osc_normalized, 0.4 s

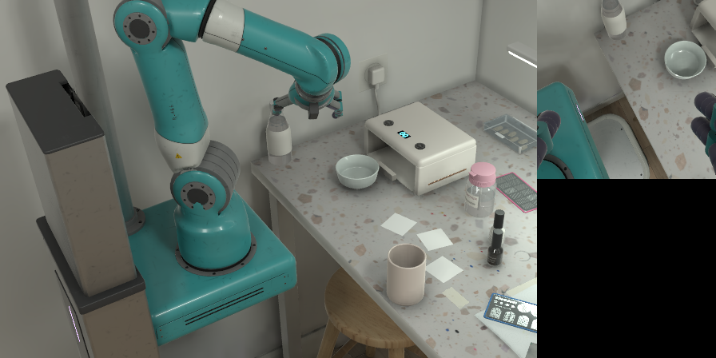R 270 16 287, 23 63 -74, 91 -42 -7, 90, tips 0 -53 122, 10 51 123, -10 51 123. Camera -308 -1014 992, 35 73 -58, 88 -48 -7

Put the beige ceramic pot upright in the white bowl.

[0.060, -0.188, -0.104, -0.211, 0.176, -0.339, -0.73, 0.000, 0.000, 0.000, 0.000, 0.000, 0.000, 0.000, 0.000, 0.000]
